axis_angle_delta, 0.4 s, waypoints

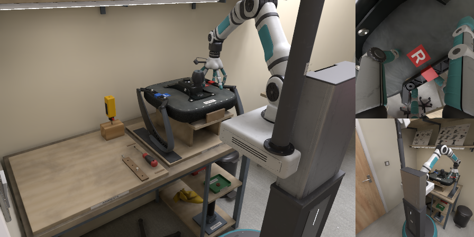R 626 -181 262, -1 3 -100, 0 -100 -3, 101, tips 0 -58 147, 112 -36 130, 34 47 146, -35 48 147, -112 -36 130. Base. Camera -426 854 791, 71 -54 -46, -60 -80 2

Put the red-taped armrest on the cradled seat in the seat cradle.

position: 0.1 0.4 0.0; rotation: -0.31 -0.95 0.01 0.6; gripper: 10.0; thumb: 0.0 -0.1 0.0; index: 0.1 0.0 -0.2; middle: 0.0 0.0 0.0; ring: 0.1 -0.1 0.0; little: -0.1 0.0 -0.1
base: 0.0 0.0 0.0
